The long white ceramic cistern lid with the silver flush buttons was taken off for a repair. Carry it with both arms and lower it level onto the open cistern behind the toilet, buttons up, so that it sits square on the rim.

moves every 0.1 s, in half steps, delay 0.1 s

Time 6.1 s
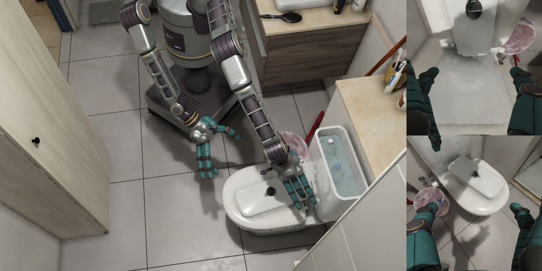C559 R513899460564565459446500416200t500384732i537664706m500613735r463664706e418756555 L594897428538592509476500597198t500615732i537339709m500388735r463339709e515748495

hold
hold
R500506504e511518500 L501506503e504528500
R499524504e509536499 L499524502e507546498
R500544504e511552500 L499542504e507560498
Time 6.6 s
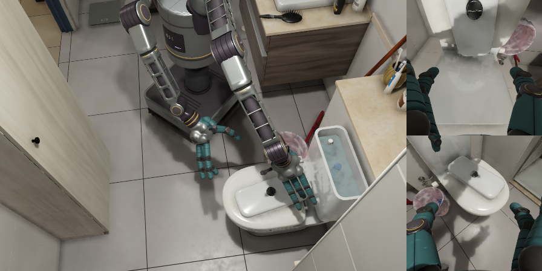C559 R513901460564565459446500416200t500384732i537664706m500613735r463664706e418756555 L594899427538592509476500597198t500615732i537339709m500388735r463339709e515749495

R500546500e509558499 L499546502e504564500
R500546504e509556499 L499546504e504564500
R500540504e506552500 L499540504e504560500
R499530504e506542500 L499528502e504550500
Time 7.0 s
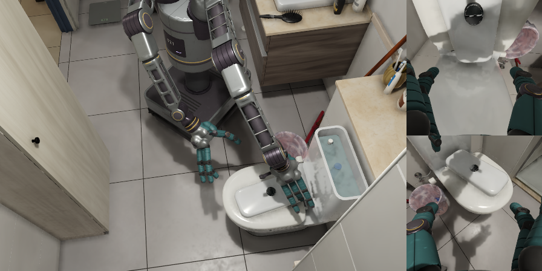C559 R513912460564565459446500416200t500384732i537664706m500613735r463664706e419767555 L594910428538592510476500597198t500615732i537339709m500388735r463339709e515759495

R499514504 L499514502e502534501
hold
hold
L501494503
